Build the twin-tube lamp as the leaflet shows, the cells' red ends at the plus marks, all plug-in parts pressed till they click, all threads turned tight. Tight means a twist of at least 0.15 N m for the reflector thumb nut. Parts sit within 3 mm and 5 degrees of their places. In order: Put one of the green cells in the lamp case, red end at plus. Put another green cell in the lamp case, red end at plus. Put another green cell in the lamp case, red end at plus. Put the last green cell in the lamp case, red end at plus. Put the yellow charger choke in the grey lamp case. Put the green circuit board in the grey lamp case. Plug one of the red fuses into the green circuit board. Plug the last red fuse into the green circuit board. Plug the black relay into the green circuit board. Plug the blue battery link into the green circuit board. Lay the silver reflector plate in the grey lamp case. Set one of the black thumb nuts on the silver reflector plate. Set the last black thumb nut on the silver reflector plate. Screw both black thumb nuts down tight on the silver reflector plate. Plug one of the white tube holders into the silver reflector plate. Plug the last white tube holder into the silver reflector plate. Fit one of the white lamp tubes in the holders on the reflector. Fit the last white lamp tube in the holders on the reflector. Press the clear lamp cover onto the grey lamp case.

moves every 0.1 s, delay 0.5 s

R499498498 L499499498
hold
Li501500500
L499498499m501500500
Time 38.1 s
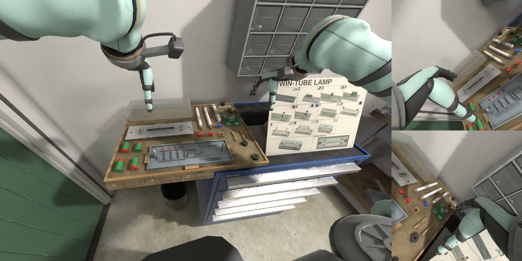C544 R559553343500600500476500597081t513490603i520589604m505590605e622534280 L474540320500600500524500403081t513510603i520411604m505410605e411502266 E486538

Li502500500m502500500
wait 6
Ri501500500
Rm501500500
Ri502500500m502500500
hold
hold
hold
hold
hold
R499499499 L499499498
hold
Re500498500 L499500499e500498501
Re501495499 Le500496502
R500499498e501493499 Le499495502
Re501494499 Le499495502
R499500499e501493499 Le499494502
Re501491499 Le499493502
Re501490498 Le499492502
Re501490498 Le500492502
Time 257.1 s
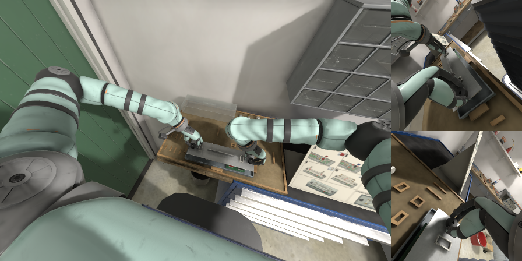C553 R561626306500600500590500457020t513522605i521554606m505554606e598555283 L499625324500600500403500523018t513478605i521448606m505446606e414547321 E518552

R501499499500551501500i498492497 L502498498500552500500
R501499498500550500500 L502498498500552501500
R500498498500550500500 L501499498501552501500
R500498498501550501500 L501498498501552501500e542497505
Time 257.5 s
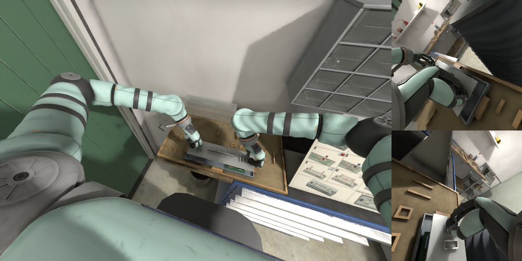C553 R561626306501600500549500413017t513524604i521553605m506554605e599553283 L499625324500600500430500572016t514476604i521448605m505447605e423554324 E518552

R501499498501550501500t500513496i499493498m500493497 L501498498501552501500
R500499498500550500500t500515496i499492498m500492497 L501498498501552501500
R500498499500551500500e527497470 L501498498500552500500
R500498499501550501500 L501498498500552500500
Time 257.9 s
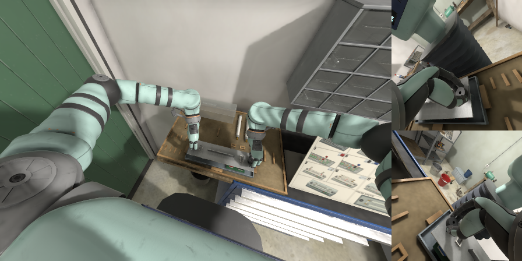C553 R561626305501600499473500404017t514524604i520553605m505553605e607554276 L499626324501600500502500600016t514477604i521449605m506447605e440556328 E518552

R501499498501550500500e522488471 L501498498501552501500
R501499498501550500500 L501498498501552501500
R501499499501546500500 L501498498501548500500
R500499498501528501500e503480496 L501498498501530500500
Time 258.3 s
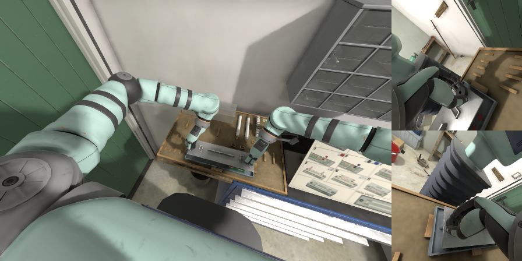C553 R561626305501600499413500450017t513524604i520553605m505553605e620553264 L499626324501600500573500569016t514477604i521448605m506447605e453555329 E518552

R500499498500509501500
R500499499500501500500 L501498498500502500500
hold
hold
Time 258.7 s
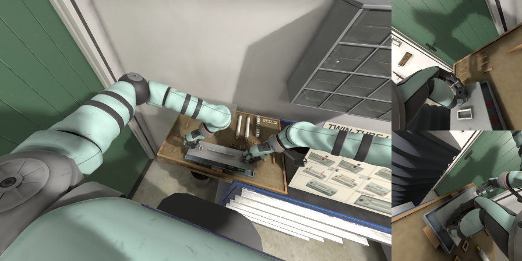C553 R561626306501600500403501525017t513524604i520553605m505554606e627546254 L499626324500600499600500497016t514476604i521448605m506447605e456556329 E518552

Rt501511496i499494498m500493497 Lt499489497i498507498m500507497
Rt500504499i500498499m500498499 Lt499496499i499503499m500502499
R500499498500499500500t500499500i500501500m500501500 L500498498501499500500t500501500i500499500m500499500
R501499498500496500500t500499500i500501500m500501500 L500498497501495500500t500501500i500499500m500499500
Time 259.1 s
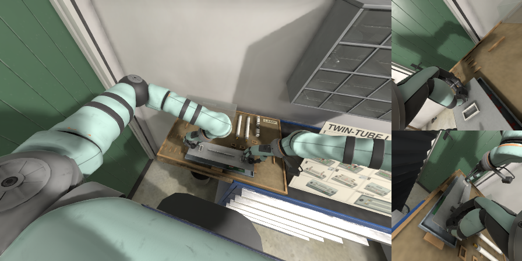C553 R561626306500600500409500541017t513524604i520553605m505554606e627543254 L499626324500600499598500479016t514476604i521448605m506446605e456556328 E518552

R501499499500480499500t500498500i500502500m500502500 L500499498500477500500t500502500i500499500m500498500
R500499499500462499500t500497500i500502500m500502500 L499499499500459499500t500502500i500498500m500498500
R499499499500453501500t500495500i499506500m500506500 L500498499500451499500t500506500i500494500m500494500
R498498499500450501500i499506499m500506499 L500498499500449500500t499505500i499493499
R498498499500449500500m500504499e475508532 L499499500500449500500t499503500i499495499m500497499
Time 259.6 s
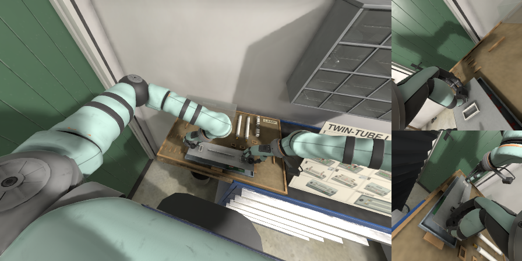C553 R561626306500600500408500538020t513523604i521555606m505556606e627544254 L499625324500600500598500482020t514477604i521445606m506444606e456556328 E518552

R498499499500448499500i500501500m500501500 L498499500500449500500i499498499
R498498499500448499500m500499500 L497499499500449499500t499500500i499500500
R498498499500448498500 L497499499500449499500
R499499499501448498500e467496529 L498499499500449500500
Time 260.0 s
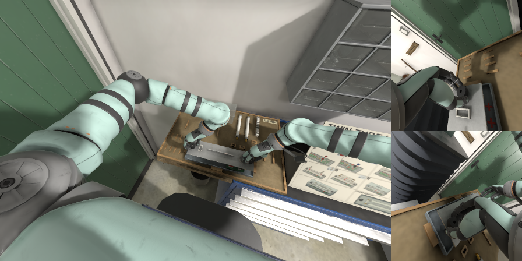C553 R561626306499600500404499473029t513519604i520560605m505561606e622553261 L499625324500600500587500550029t514482604i521440606m506439606e455553329 E518552

R500498499501449499500 L498499499500449500500
R500498499500449498500 L499498499500449499500
R500499499501448498500 L500498498500449499500
R501499499501448499500 L499499498500449499500e461494488
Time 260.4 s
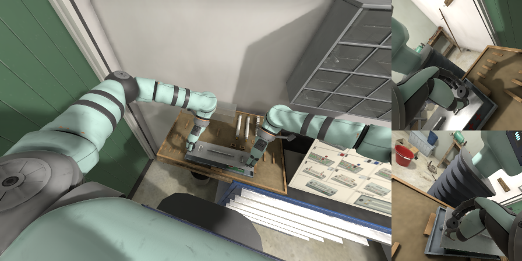C553 R561626305499600500452499412032t513517604i520562605m505562605e610555274 L499626324500600500526500597031t513483604i520438605m506439605e444554329 E518552

R501499499501448499500 L499499499501449499500
R501498499501448499500 L500499498501450500500
R501499499501452499500 L500499498501454499500
R501499499501471499500 L501497497500472498500e493485497
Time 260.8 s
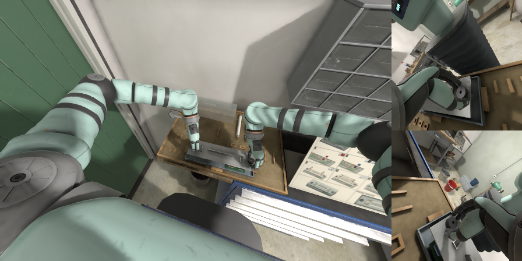C553 R561626305499600499529500404031t513517604i520561605m505561605e600553282 L499625324499600500449500586031t513483604i520438605m506439605e426555325 E518552

R501499499501491499500
L501499498
hold
hold
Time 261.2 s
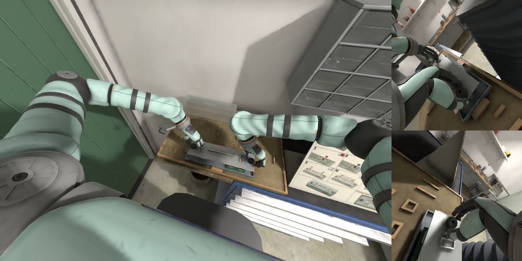C553 R562626306499600499588500452031t513517604i520561605m505561605e598555283 L499626325499600500404499528031t513482604i520438605m506439605e415548321 E518552

R500498498
Rt500505500i500495500m500495500 Lt500495500i500504500m500504500
hold
Ri500495500m500495500 Li500504500m500504500
